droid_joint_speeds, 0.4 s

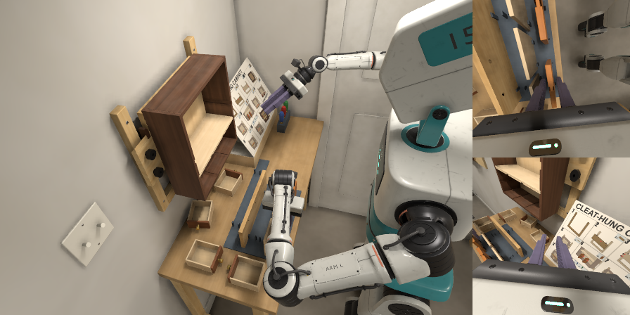R joints 76 81 -72 105 111 -39 -26, 567 -305 306, 65 54 -53, 64 -77 0, 26. L joints 65 26 -79 107 69 -96 -11, 394 73 83, 0 1 -100, -100 -3 0, 28. Torso joints 396. Base. Camera 239 642 1040, 33 -63 -70, -93 -36 -11

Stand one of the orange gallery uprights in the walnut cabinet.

[0.00, 0.00, 0.00, 0.00, 0.00, 0.00, 0.00, 0.80, -0.01, 0.01, -0.01, 0.00, -0.02, 0.02, -0.02, 1.00, 0.000, 0.000, 0.000, 0.000]
